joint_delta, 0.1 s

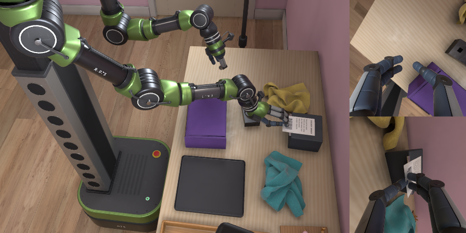R joints -22 29 49 -12 -58 31, 745 -27 80, 88 -6 -47, 46 -3 89, 0, tips 0 -8 144, 12 7 146, -12 7 146. L joints -2 -5 114 19 -80 125, 483 204 141, 9 22 -97, 60 -79 -13, 21, tips 0 19 145, 12 -19 147, -12 -19 147. Torso joints 707. Base. Camera 546 -830 1175, -16 58 -80, 99 15 -9

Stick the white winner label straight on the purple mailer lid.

R500487549502469493500t500513494i500489495m500489495 L500500501500500500494t500499500i500501500m500501500 B500500500
